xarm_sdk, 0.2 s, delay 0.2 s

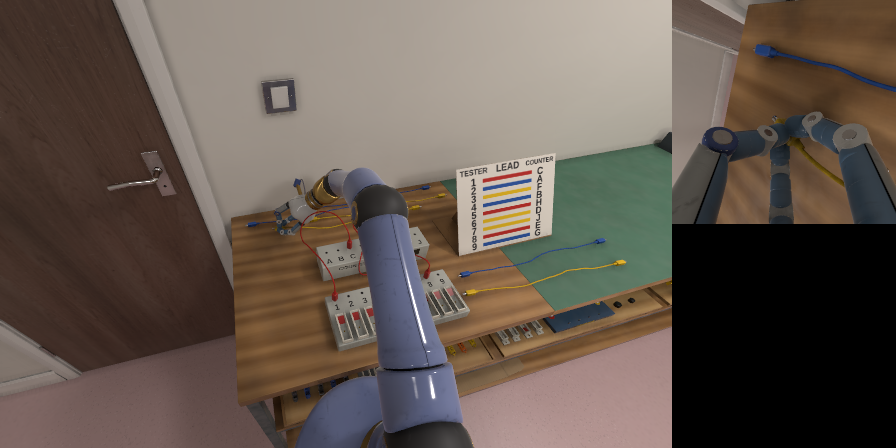R 723 120 845, 23 67 -70, -22 -67 -71, 2, tips 0 -3 141, 11 3 144, -12 3 145. Base. Head -15 44. Camera 20 130 1509, 70 -19 -69, -26 -97 0
arm.set_servo_cartesian([723.5, 120.2, 844.6, -134.7, -0.5, -18.8])
arm.set_gripper_position(11)
arm.move_thumb(0.0, -3.0, 141.1)
arm.move_index(10.7, 3.3, 143.9)
arm.move_middle(-12.2, 2.6, 144.8)
base.move(0.0, 0.0, 0.0)
head.move(-15.1, 43.9)

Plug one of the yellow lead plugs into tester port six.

arm.set_servo_cartesian([687.8, 84.7, 918.5, -146.8, -8.4, -6.4])
arm.set_gripper_position(73)
arm.move_thumb(0.0, 7.4, 134.5)
arm.move_index(-15.8, -7.2, 124.9)
arm.move_middle(17.3, -7.0, 123.3)
base.move(-0.1, 0.0, 0.0)
